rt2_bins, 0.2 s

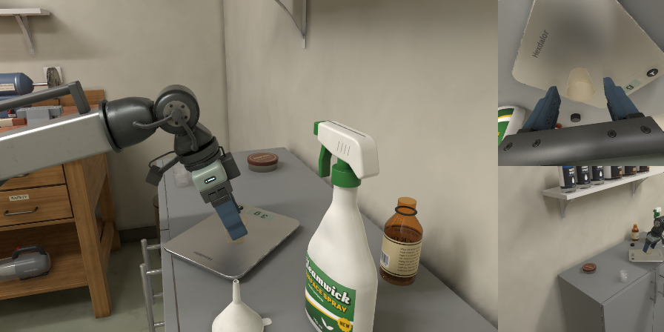R 896 -61 59, 37 -2 -93, 7 100 1, 66. Camera 787 -635 373, 22 91 -34, 97 -24 -2

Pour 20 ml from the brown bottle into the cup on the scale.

0 121 128 144 128 128 128 58
